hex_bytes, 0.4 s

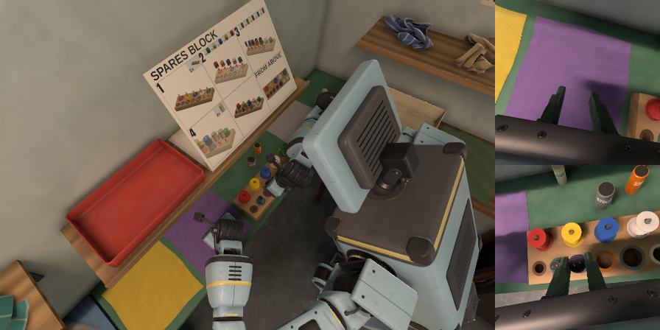R 27 875 466, -41 86 30, 57 -1 82, 23. L -171 885 301, -38 86 33, 64 -1 77, 38. Base. Camera 969, -5 84 54, 100 6 0

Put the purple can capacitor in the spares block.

7BE7EC8667F57DC81CE34800800800800800800A72800800800
